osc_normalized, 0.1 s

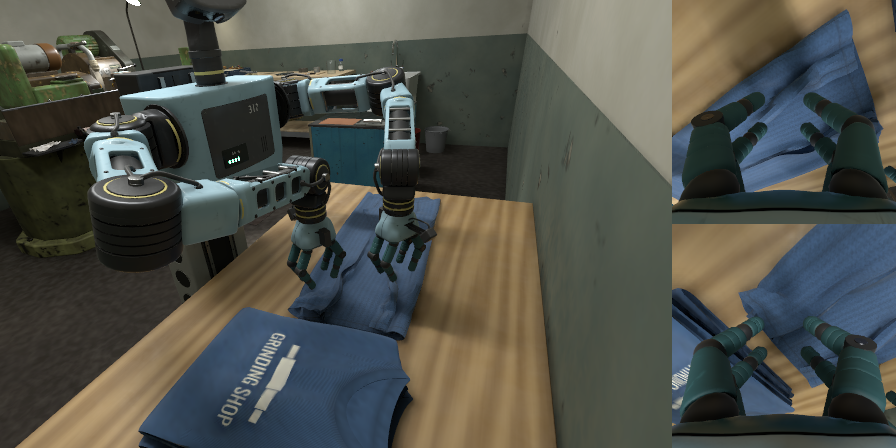R 335 -76 91, 1 0 -100, 42 91 1, 38, tips 18 -27 131, 19 27 131, -19 27 131, -19 -27 131. L 475 14 93, -1 1 -100, -43 -90 0, 37, tips 19 27 131, 19 -27 131, -19 -27 131, -19 27 131. Base. Camera 696 -574 536, -46 75 -47, 87 50 -6

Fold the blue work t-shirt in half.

[-0.018, -0.011, -0.006, -0.006, 0.001, 0.092, 0.31, 0.000, 0.000, 0.000, 0.000, 0.000, 0.000, 0.000, 0.000, 0.000, 0.000, 0.000, 0.000, 0.013, -0.049, -0.007, 0.001, -0.001, 0.096, 0.32, 0.000, 0.000, 0.000, 0.000, 0.000, 0.000, 0.000, 0.000, 0.000, 0.000, 0.000, 0.000, 0.000, 0.000, 0.000]
